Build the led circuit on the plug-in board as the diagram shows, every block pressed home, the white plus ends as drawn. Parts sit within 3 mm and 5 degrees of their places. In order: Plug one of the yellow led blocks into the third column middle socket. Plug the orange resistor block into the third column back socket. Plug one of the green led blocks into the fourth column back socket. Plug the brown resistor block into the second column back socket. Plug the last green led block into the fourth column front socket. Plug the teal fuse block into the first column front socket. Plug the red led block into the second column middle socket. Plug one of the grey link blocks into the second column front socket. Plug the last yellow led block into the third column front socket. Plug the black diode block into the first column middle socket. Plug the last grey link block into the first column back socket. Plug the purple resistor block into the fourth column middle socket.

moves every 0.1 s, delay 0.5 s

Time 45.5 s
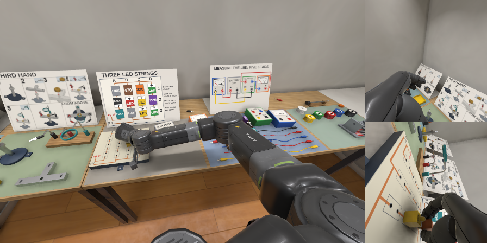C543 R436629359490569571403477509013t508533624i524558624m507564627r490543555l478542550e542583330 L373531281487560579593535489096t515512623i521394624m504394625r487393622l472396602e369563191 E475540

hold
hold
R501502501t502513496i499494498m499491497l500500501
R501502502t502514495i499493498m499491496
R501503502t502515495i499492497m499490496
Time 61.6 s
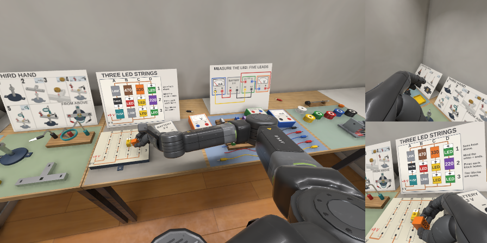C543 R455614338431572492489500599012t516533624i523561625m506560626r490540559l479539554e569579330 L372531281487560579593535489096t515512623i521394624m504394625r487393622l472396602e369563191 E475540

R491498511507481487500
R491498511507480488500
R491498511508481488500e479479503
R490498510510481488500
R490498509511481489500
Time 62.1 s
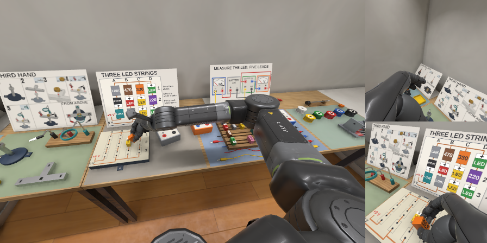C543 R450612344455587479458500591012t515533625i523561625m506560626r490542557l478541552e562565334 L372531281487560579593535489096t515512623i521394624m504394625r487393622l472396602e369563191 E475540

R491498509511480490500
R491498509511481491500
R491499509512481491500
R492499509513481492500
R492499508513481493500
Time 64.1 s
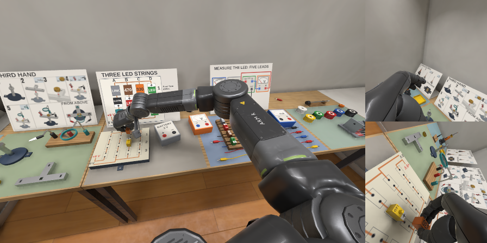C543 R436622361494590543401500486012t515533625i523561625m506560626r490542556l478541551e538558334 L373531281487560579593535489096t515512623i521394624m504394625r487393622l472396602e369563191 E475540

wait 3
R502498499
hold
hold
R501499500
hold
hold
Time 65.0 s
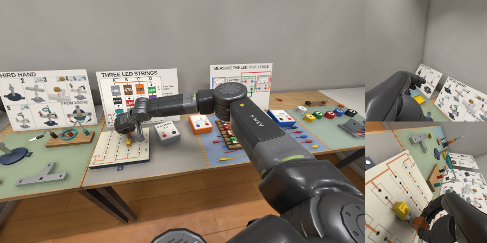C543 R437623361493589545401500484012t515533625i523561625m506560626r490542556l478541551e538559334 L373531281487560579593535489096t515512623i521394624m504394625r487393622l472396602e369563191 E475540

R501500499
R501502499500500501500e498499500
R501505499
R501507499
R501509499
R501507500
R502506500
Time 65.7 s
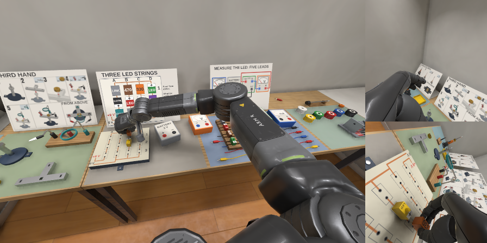C543 R437624361492589545401500484012t515533625i523561625m506560626r490542556l478541551e538559334 L373531281487560579593535489096t515512623i521394624m504394625r487393622l472396602e369563191 E475540

hold
hold
R502509500t504529488i498486495m499485493r500501500l500501500
R503514500t507543476i497478490m498477488
R503518500t509550467i496474487m498473484
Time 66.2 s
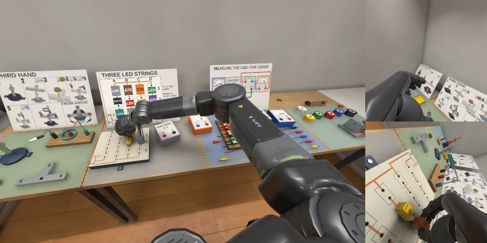C543 R436626361491589545401499484012t514533625i523560625m506560626r490542556l478541551e538560335 L373531281487560579593535489096t515512623i521394624m504394625r487393622l472396602e369563192 E475540

R503518500
R504518499t509550467
hold
hold
R503519501
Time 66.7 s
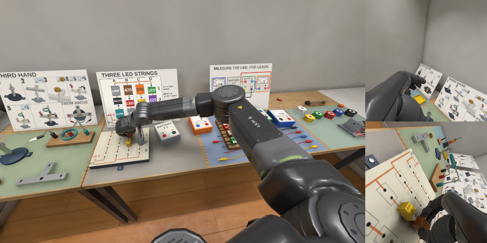C543 R436628361491589546401498484011t514534624i525559625m508560625r490543556l478542551e537562335 L373531281487560579593535489096t515512623i521394624m504394625r487393622l472396602e369563192 E475540

R504521500
R504522500
hold
hold
hold
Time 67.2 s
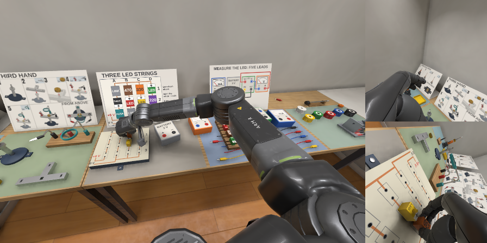C543 R436628361490588546401498484011t513534624i524560625m507560625r490543556l478542551e537562335 L372530281487560579593535489096t515512623i521394624m504394625r487393622l472396602e368563192 E475540

hold
R502511500
R502505500t507540478i496481491m498479489r500500499
R501504500t502515495i499493498m499492497r500500499
R501503500t500499500i501500500m499500500r500500501
R502502501i501501500m499501500r500500501
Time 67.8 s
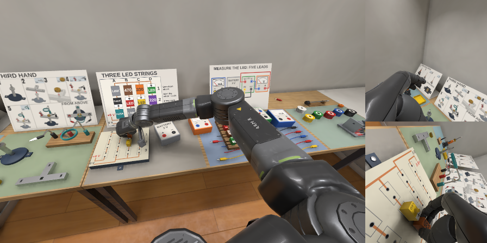C543 R436629361490588546401497484011t513534624i524559625m506560625r490543556l478542551e537563335 L372530281487560579593535489096t515512623i521394624m504394625r487393622l472396602e368563192 E475540

R502499501t500499500i501502500m500502500
R502487500i500502500m500502500
R503473500t500494500i501506500m500505500r500500501l500499501e502482502
R508463500500501500500t501495500i500507500m500506500r500500503
R517462498499503500500i500504500m500503500r500500504l500499503
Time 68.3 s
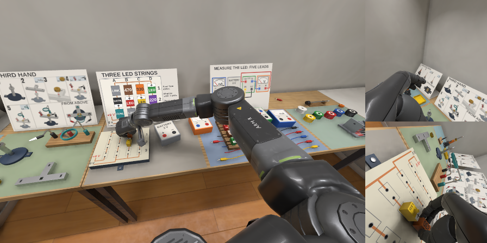C543 R436629360492589545401499484015t513531624i523561625m507561626r490543557l478542551e538562334 L373531281487560579593535489096t515512623i521394624m504394625r487393622l472396602e369563192 E475540

R530470498499509500500t501500500i499500500r500500504l501497504
R540481498498515500500t501501500i500498500r500497504l501498505
R544492498498523500500i500499500r500498504l500500503
R543496498497529500500r500499503l500501503
R541499498497532500500r500500502l501500502e519499499
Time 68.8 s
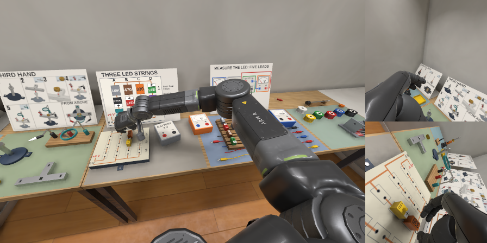C543 R439617360493589545401499486027t514526624i524568625m507568626r490542560l478541553e542555335 L373530281487560579593535489096t515512623i521394624m504394625r487393622l472396602e369563191 E475540

R540499498497533500500l501500501
R539499499497533501500r500500501
R540500499497533501500
R540500499497532501500
R541500499497532502500e510499498
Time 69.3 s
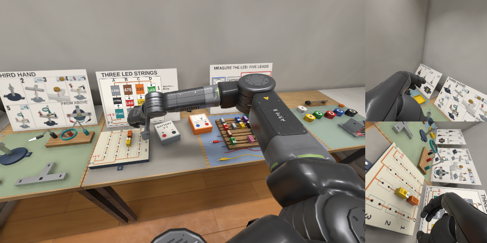C543 R460612359509591541403499525025t515527624i524567625m507567626r490540565l478539559e556552335 L372530281487560579593535489096t515512623i521394624m504394625r487393622l472396602e369563191 E475540

R540500500497532502500
R541499500498532502500
R541500499498533502500
R541500499498533502500
R541500500498533502500e511501498
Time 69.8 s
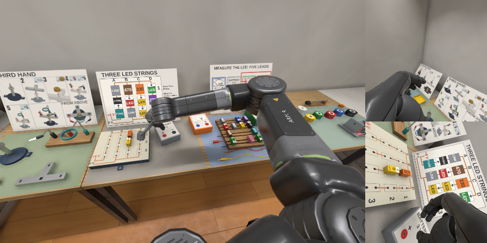C543 R480612358525593526431499572025t515527624i524567625m507567626r490540566l479539559e563553334 L372531281487560579593535489096t515512623i521394624m504394625r487393622l472396602e369563191 E475540

R542500500499532502500e513500497
R542499499500532503500
R542499499500532503500
R542500499500532503500e518502494
R542499499500532503500e516492494
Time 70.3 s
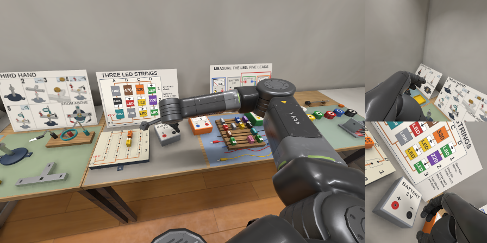C543 R500612358530595507479500598025t515527624i524567625m507567626r490540566l479539559e569554333 L372530281487560579593535489096t515512623i521394624m504394625r487393622l472396602e369563191 E475540

R542499499501532502500e515482494
R542499499501532502500e515479493
R543499499502532502500e517477491
R543499498502533502500e518480490
R542499498502532502500e520488489
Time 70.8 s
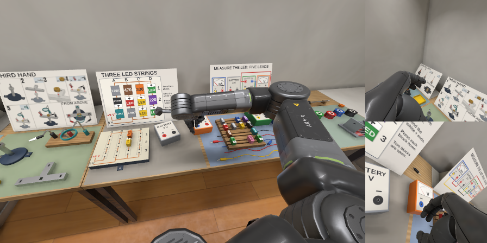C543 R520613357524597491534500594025t515527624i524567625m507567626r490540566l479539559e578554330 L372530281487560579593535489096t515512623i521394624m504394625r487393622l472396602e369563191 E475540

R542499498502532502500e522497488
R545499498502532501500
R547500498503531501500
R547504497502526501500
R544509497502520500500
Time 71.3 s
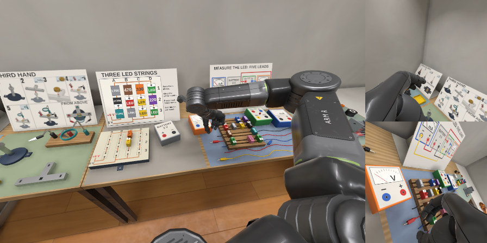C543 R540612356513598484578500562025t515527624i524567625m507567626r490540566l479539559e587545326 L372530281487560579593535489096t515512623i521394624m504394625r487393622l472396602e369563191 E475540

R533516498501512500500
R520519499
R508514499500501500500
R502505500
hold
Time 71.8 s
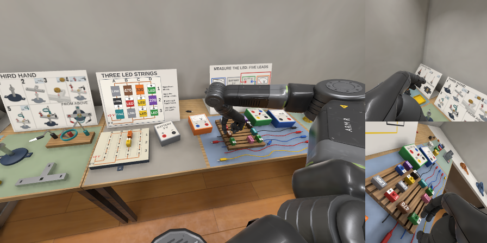C543 R562614355503599484598500519025t515527624i524567625m507567626r490540566l479539559e600549318 L372531281487560579593535489096t515512623i521394624m504394625r487393622l472396602e368563191 E475540

hold
hold
hold
hold
R498500500
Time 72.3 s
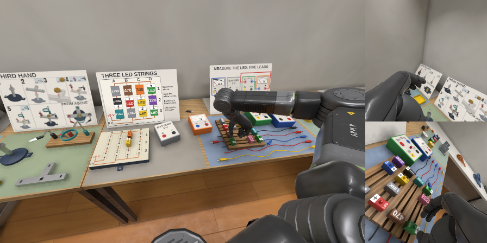C543 R567620355502599484599500514025t515527624i524567625m507567626r490540566l479539559e603551316 L372531281487560579593535489096t515512623i521394624m504394625r487393622l472396602e369563191 E475540

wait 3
R499506500
R498514501
R498519501
R499519500
R500516500
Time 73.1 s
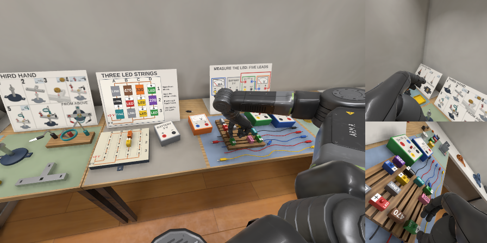C543 R567620355502599484599500515025t515527624i524567625m507567626r490540566l479539559e602551316 L372531281487560579593535489096t515512623i521394624m504394625r487393622l472396602e369563191 E475540

R501511499t500503500i500498500m500497500e496500503
R500505500t500505500i500496500m500494500
R500502500t500505500i500496500
Rt500504500i500496500m500494500
Rt500502500i500496500m500497500
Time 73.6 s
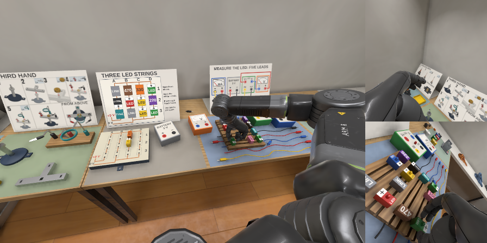C543 R566628355502599484599500515025t515527624i524567625m507567626r490540566l479539559e600553318 L372531281487560579593535489096t515512623i521394624m504394625r487393622l472396602e369563191 E475540

Rt500501500i500500501
R500497500t501510497i499498499m499496498r500500499
R500487500t502518494i499493497m499492496r500500497l500500497
R499474500t502524491i498489496m499489494
R495460500t502522492r500500497
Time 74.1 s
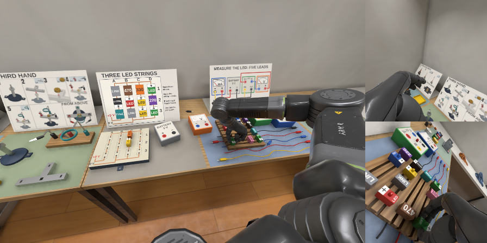C543 R566630355502599484599500515016t515531625i524562625m507561626r490540566l479539559e600553318 L372531281487560579593535489096t515512623i521394624m504394625r487393622l472396602e369563191 E475540

R489454500500498500500m499488495r500500497l501501498
R479460501500493500500l501501498
R469472502500486499500r500500497l501501498
R462486503500479499500m500489495l500500498e479488515
R459494503500473500500r500501497l500500498
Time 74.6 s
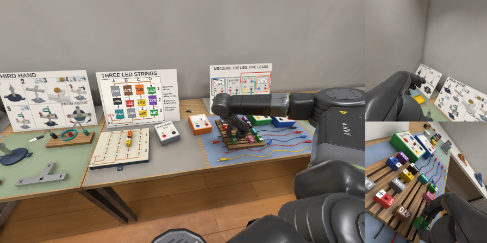C543 R566621355502599485599500515013t515533624i523561625m506560625r490540563l479540556e601551317 L372531281487560579593535489096t515512623i521394624m504394625r487393622l472396602e368563191 E475540

R460498502500469500500
R462499502500468500500t501522492r500501498l500501498
R463500502500468500500
R463500502500468501500e486495508
R463499502500468501500r499501499e487493506
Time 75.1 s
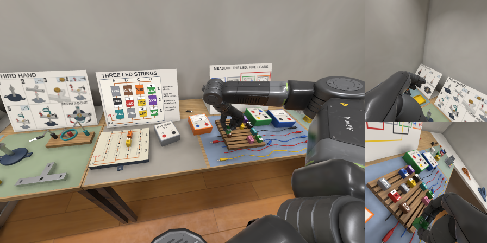C543 R551609356507599486591500541013t515533624i523561625m506560625r490540559l479541553e594545321 L372531281487560579593535489096t515512623i521394624m504394625r487393622l472396602e369563191 E475540

R464499502500469501500e489494505
R464499502500469500500e489496505
R464500502500468500500e491498504
R464500502500468501500e493497503
R464499501500468501500
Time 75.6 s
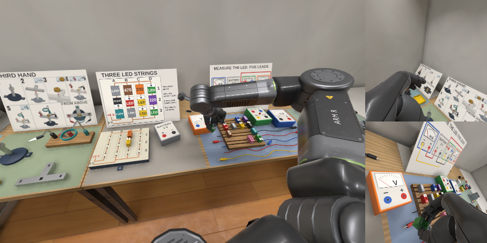C543 R532609357513599491556500583013t515533624i523561625m506560626r490541557l478542551e587542325 L372531281487560579593535489096t515512623i521394624m504394625r487393622l472396602e369563191 E475540

R464498501500468501500
R465499502500469501500
R464499502500468501500
R464500502500468501500
R465500502500468501500e491499503
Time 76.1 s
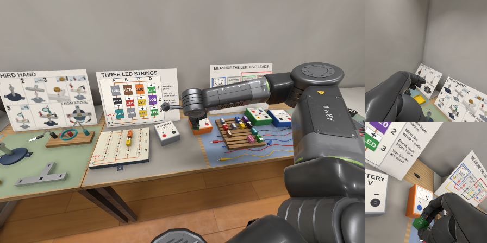C543 R514609359516599499505500600013t515533624i523561625m506560626r490542556l478542551e582541328 L372531281487560579593535489096t515512623i521394624m504394625r487393622l472396602e369563191 E475540

R465499502500469501500e490496504
R465499502500469501500
R465499502500469501500
R465499502500468501500
R465499502500468501500
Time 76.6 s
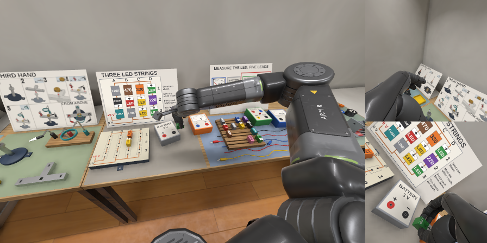C543 R496609360514599507452501588013t515533624i523561625m506560626r490542556l478542551e578541329 L372531281487560579593535489096t515512623i521394624m504394625r487393622l472396602e369563191 E475540

R465499502500468501500
R465499503500468501500
R465499503501468501500
R464500503501468500500
R462503503501471500500
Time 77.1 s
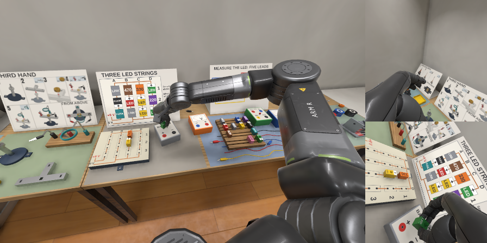C543 R478609361508599513414501550013t515533624i523561625m506560626r490542556l478542551e571541332 L372531281487560579593535489096t515512623i521394624m504394625r487393622l472396602e369563191 E475540

R461508503500475500500e458522504
R468519502500483501500e463523502
R478528501500491501500e473522500
R490531500
R498526500
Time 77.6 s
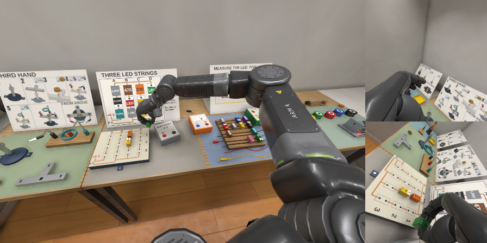C543 R459609363501599516400501500013t515533624i523561625m506560626r490542556l478542551e556548335 L372531281487560579593535489096t515512623i521394624m504394625r487393622l472396602e369563191 E475540

R501516500
Rt500522492i500491497m499488494r500501499
hold
hold
hold
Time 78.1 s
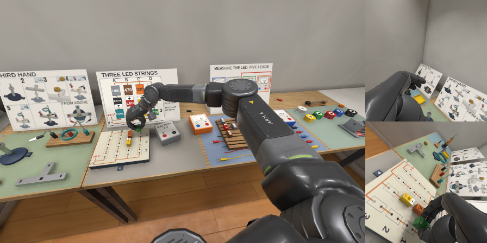C543 R449622363498599515401500484013t515533624i523561625m506560626r490542556l478542551e544558335 L373531281487560579593535489096t515512623i521394624m504394625r487393622l472396602e369563191 E475540

hold
R503498499
hold
hold
hold
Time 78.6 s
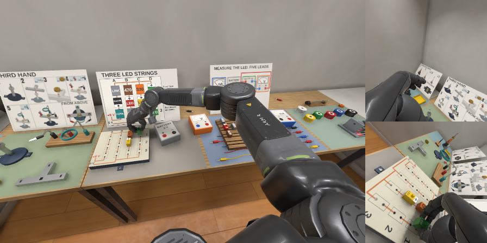C543 R449623363498599515401500484013t514533624i524561625m505560626r490543556l478542551e544559335 L373531281487560579593535489096t515512623i521394624m504394625r487393622l472396602e369563191 E475540

R501499499500498501500
R501500498500497502500
R501504499500497502500
R501507499
R501510499
R501509499t502522492i498491497
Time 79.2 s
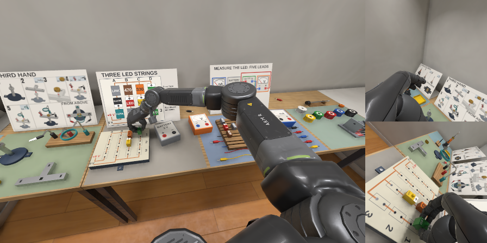C543 R449623363498599515401500484013t513533624i524561625m505560626r490543556l478542551e544559335 L373531281487560579593535489096t515512623i521394624m504394625r487393622l472396602e369563191 E475540

R501506500
hold
hold
hold
R502508499t505535483i498485494m500481490r500500501
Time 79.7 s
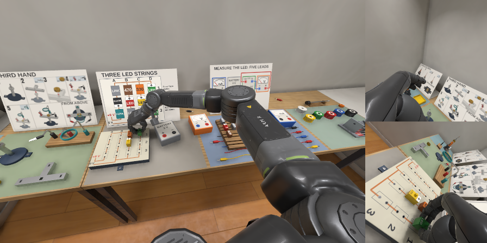C543 R449626363495599515402498481012t513533624i524561625m505560625r490543556l478542551e545562335 L373531281487560579593535489096t515512623i521394624m504394625r487393622l472396602e369563191 E475540

R502512499t509548469i496476489m499474484
R503515499t509549469
R503515499t508548468m495474484r500501499
R503518499m497473483
R503521499t509548468i494475488m497474484
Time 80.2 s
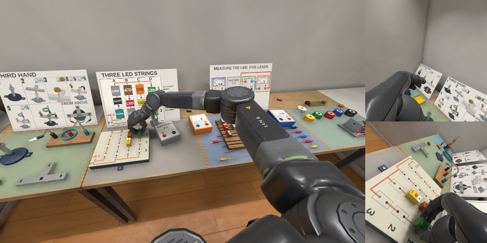C543 R448627363495599515402498481012t513533624i524560625m507560625r490543556l478542551e544562335 L372531281487560579593535489096t515512623i521394624m504394625r487393622l472396602e369563191 E475540

R503521499
hold
hold
R502510499e497500500
R502505499t506539480i495482492m498480490
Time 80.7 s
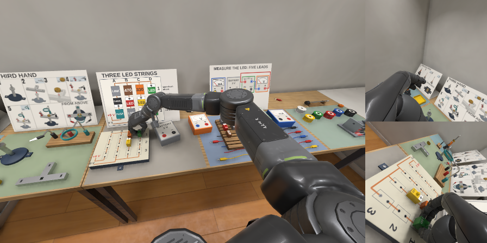C543 R448629364494599516402497481011t514534623i525560625m507560625r490543556l478542551e544565336 L372531281487560579593535489096t515512623i521394624m504394625r487393622l472396602e368563192 E475540

R501504499t502515495i498494498m499493497
R501503500t500499500i501500500m501500500
R501502500i501501500m501501500
R502499500t500499500i501502500m500502500
R502488500t500499500i501502500m500502500
R503474500t501495500i501506500m500505500r500499501l500499501
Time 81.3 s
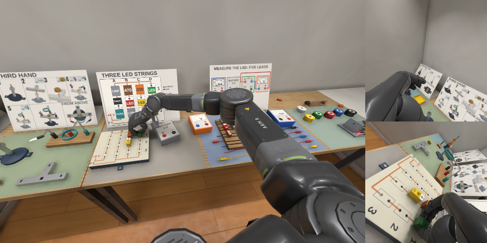C543 R448629363495599515402498481012t514533624i523560625m506560625r490543556l478542551e544563335 L372531281487560579593535489096t515512623i521394624m504394625r487393622l472396602e369563191 E475540

R507464499i499506500m500505500r500500503l501498503
R515461499t501497500i499503500m499503500r500499504l501498505
R527469500i499500500r500497505l500499503e526481501
R539479501501500500500t500501500r500497504l500500502e537484499
R553491501502501500500r500498504l500500502e551490495
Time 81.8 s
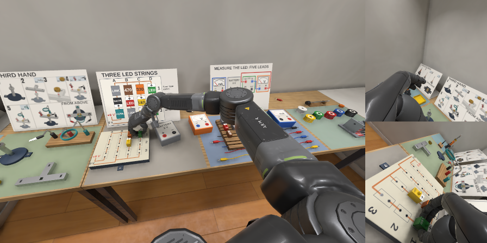C543 R449627363495599515402498481018t514530624i525563625m507563625r490543556l478542551e545561335 L372531281487560579593535489096t515512623i521394624m504394625r487393622l472396602e369563191 E475540

R563496501503501500500r500500502e558495491
R569499501503501500500r500500502l500500502e562499486
R569499501503501500500e561502481
R569500501503501500500r500500502l501500502e558502477
R568500501503500500500r500501501e556502472
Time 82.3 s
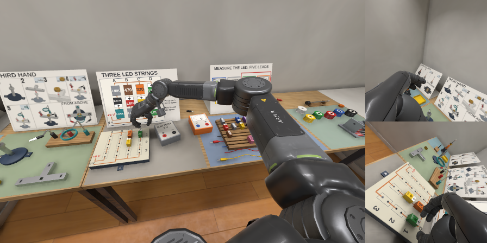C543 R460613363495599516402498481025t515526624i524567625m506567625r490540562l478539556e560553335 L373531281487560579593535489096t515512623i521394624m504394625r487393622l472396602e369563191 E475540

R568500501503500500500e552503469
R569500501503501500500e550504465
R568500501503501500500e546503463
R568499501504501500500
R568499502504501500500
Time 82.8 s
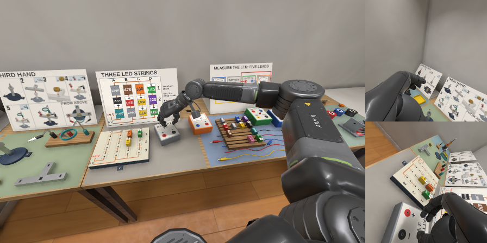C543 R493612364495597522401499483025t515527624i524567625m506567625r490540566l479539559e590553325 L372530281487560579593535489096t515512623i521394624m504394625r487393622l472396602e369562191 E475540

R568500502503501500500
R568501501503501499500
R565500501503501499500
R557504501502501500500
R546509502501500500500
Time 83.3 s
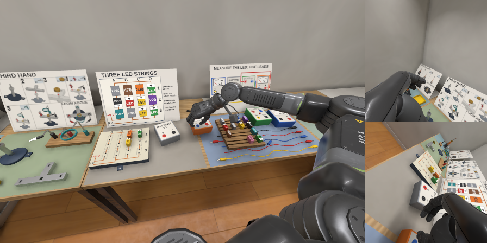C543 R527612365494596529401499484025t515527624i524567625m506567625r490540566l479539559e612555306 L372530281487560579593535489096t515512623i521394624m504394625r487393622l472396602e368563191 E475540

R530516502
R517520501
R507514501
R502507500
hold
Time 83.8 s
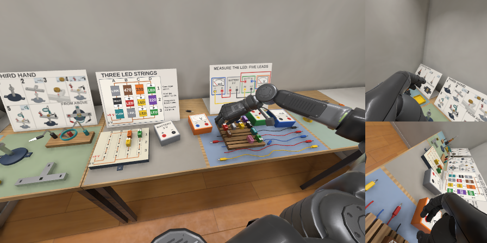C543 R558613366494594533401499486025t515527624i524567625m506567625r490540566l479539559e622556291 L372530281487560579593535489096t515512623i521394624m504394625r487393622l472396602e368563191 E475540

R499499500
hold
hold
hold
R497500501
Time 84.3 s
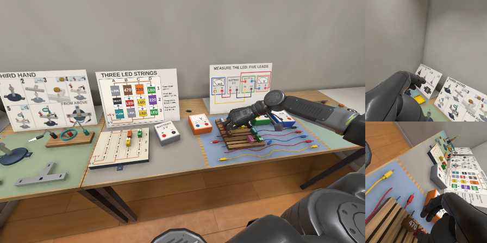C543 R565620366495594533401500485025t515527624i524567625m506567625r490540566l479539559e623556290 L372530281487560579593535489096t515512623i521394624m504394625r487393622l472396602e368563191 E475540

hold
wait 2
R500506500
R501513500
R501519500500501500500
R500520500
